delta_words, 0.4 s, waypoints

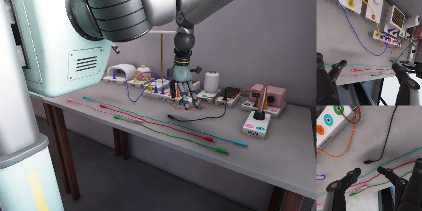R 78 300 794, -7 99 11, 47 13 -87, 39, tips 0 -29 145, 23 102 129, 0 27 146, -23 102 129. L -256 166 1042, 52 86 2, 79 -47 -40, 111, tips 0 66 145, 23 -103 129, 0 -63 147, -23 -103 129. Base. Camera 1180, 0 39 92, 100 1 0

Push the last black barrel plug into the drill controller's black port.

R right 63 up 85 near 22 tipaway 17 ccw 15 tipleft 2 open 1t500499500i500499501m500501500r500499501 L right 56 down 23 near 42 tipnear 5 ccw 9 tipleft 5 close 27t500489500i500501500m500518500r500501500 B500500500
